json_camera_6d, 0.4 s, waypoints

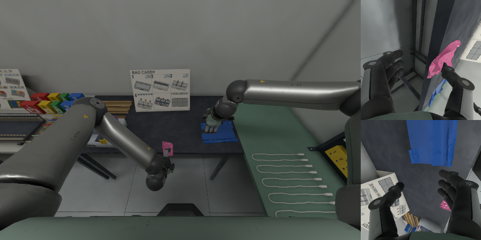R 150 16 682, -10 28 96, 0 96 -28, 75, tips 0 -47 145, 23 45 147, 0 46 147, -23 45 147. L -67 226 717, 14 -8 99, 0 -100 -8, 77, tips 0 49 145, 23 -45 147, 0 -45 147, -23 -45 147. Base. Head 0 49. Camera 1429, 0 -66 -75
{"right": {"position": [0.150, 0.016, 0.682], "rotation": [0.995, 0.023, 0.096, 0.005, 0.961, -0.276], "gripper": 0.075, "thumb": [0.000, -0.047, 0.145], "index": [0.023, 0.045, 0.147], "middle": [0.000, 0.046, 0.147], "ring": [-0.023, 0.045, 0.147]}, "left": {"position": [-0.067, 0.226, 0.717], "rotation": [-0.990, -0.008, 0.139, -0.003, -0.997, -0.080], "gripper": 0.077, "thumb": [0.000, 0.049, 0.145], "index": [0.023, -0.045, 0.147], "middle": [0.000, -0.045, 0.147], "ring": [-0.023, -0.045, 0.147]}, "base": [0.000, 0.000, 0.000], "head": [0.000, 0.852]}

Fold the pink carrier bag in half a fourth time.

{"right": {"position": [0.150, 0.016, 0.682], "rotation": [0.995, 0.022, 0.095, 0.005, 0.961, -0.276], "gripper": 0.075, "thumb": [0.000, -0.047, 0.145], "index": [0.023, 0.045, 0.146], "middle": [0.000, 0.046, 0.147], "ring": [-0.023, 0.045, 0.146]}, "left": {"position": [-0.066, 0.219, 0.716], "rotation": [-0.990, -0.008, 0.138, -0.001, -0.998, -0.068], "gripper": 0.068, "thumb": [0.000, 0.046, 0.145], "index": [0.023, -0.041, 0.147], "middle": [0.000, -0.041, 0.147], "ring": [-0.023, -0.041, 0.147]}, "base": [0.000, 0.000, 0.000], "head": [0.001, 0.852]}
